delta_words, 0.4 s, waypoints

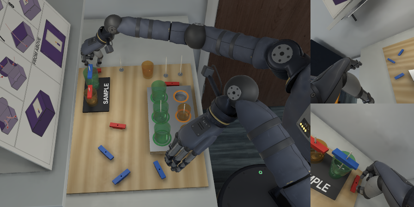R -261 1081 975, 0 100 0, -100 0 -6, 12, tips 15 28 124, 15 66 126, 7 44 74, -10 40 66, -22 39 59. L 83 795 426, 0 100 0, 89 0 45, 96, tips 15 12 123, 21 -106 124, 4 -106 125, -13 -107 122, -28 -104 102. Camera 1140, 0 81 58, 100 0 0

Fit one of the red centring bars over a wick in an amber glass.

R left 2 down 33 near 2 ccw 1 open 41t500473500i500527500m500500500r500500500l500500500 L right 0
